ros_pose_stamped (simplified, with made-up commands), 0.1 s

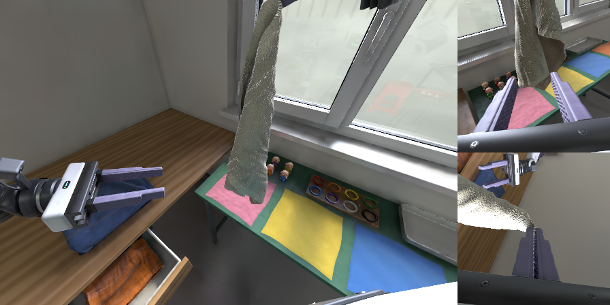R 433 -153 1391, 16 91 -38, 6 37 93, 2. L 403 100 1078, 17 -96 -24, -98 -17 1, 56. Base. Head -12 42. Camera 152 -18 1369, 73 -15 -67, -21 -98 0
right_pose: {position: {x: 0.4334, y: -0.1531, z: 1.3905}, orientation: {x: 0.071, y: 0.826, z: 0.557, w: 0.051}}
right_gripper: {position: 0.0023}
left_pose: {position: {x: 0.4030, y: 0.1002, z: 1.0776}, orientation: {x: 0.605, y: -0.505, z: 0.470, w: 0.398}}
left_gripper: {position: 0.0556}
base: {forward: 0.0000, left: 0.0000, turn_left: 0.000}
head: {pan: -0.208, tilt: 0.732}

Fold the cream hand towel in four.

right_pose: {position: {x: 0.4334, y: -0.1526, z: 1.3907}, orientation: {x: 0.072, y: 0.826, z: 0.556, w: 0.050}}
right_gripper: {position: 0.0005}
left_pose: {position: {x: 0.4029, y: 0.1008, z: 1.0777}, orientation: {x: 0.606, y: -0.504, z: 0.470, w: 0.397}}
left_gripper: {position: 0.0562}
base: {forward: -0.0014, left: 0.0003, turn_left: -0.126}
head: {pan: -0.206, tilt: 0.731}
